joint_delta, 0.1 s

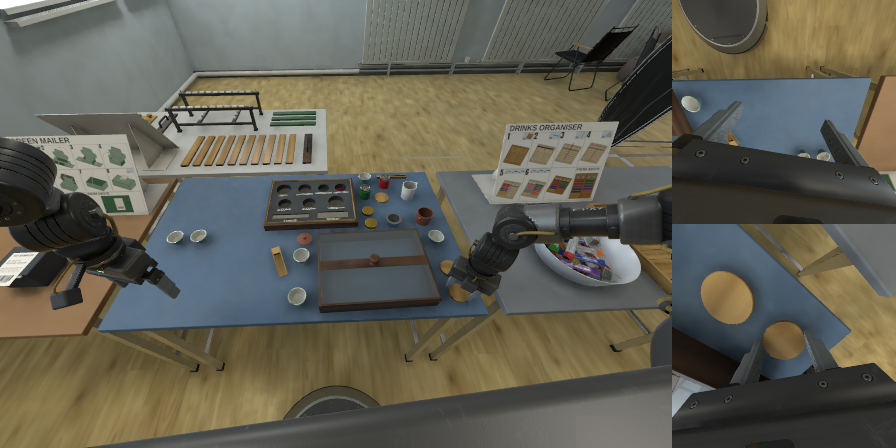R joints 83 57 -123 108 -53 -15 -1, 401 -411 18, 0 0 -100, -67 -74 0, 55. L joints 121 53 -131 131 -67 4 144, 400 359 223, 0 0 -100, 31 95 0, 110. Torso joints 802. Base. Camera 127 -9 694, 65 -7 -76, -11 -99 0

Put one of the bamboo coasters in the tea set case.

R506503502506493501504497
